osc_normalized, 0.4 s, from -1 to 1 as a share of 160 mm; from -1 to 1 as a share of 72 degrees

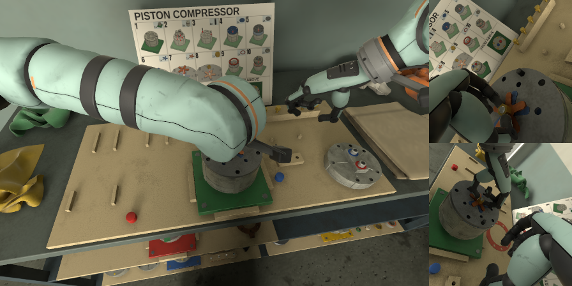R 473 -184 199, 0 0 -100, 34 94 1, 18, tips 14 18 90, 14 61 91, 5 37 63. L 453 -39 136, 0 0 -100, -99 14 0, 5, tips 14 -26 91, 15 -50 92, 6 -37 62. Base. Head -1 37. Camera 205 -3 461, 63 -1 -78, -2 -100 0

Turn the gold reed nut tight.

[0.000, 0.000, 0.000, 0.000, 0.000, 0.000, 0.54, 0.000, 0.000, 0.000, 0.000, 0.000, 0.000, 0.000, 0.000, 0.000, 0.000, 0.000, 0.000, 0.000, 0.000, 0.000, 1.00, 0.011, -0.114, -0.052, 0.017, 0.083, -0.063, 0.000, 0.000, -0.020, 0.000, 0.000, 0.000, 0.000, 0.000]
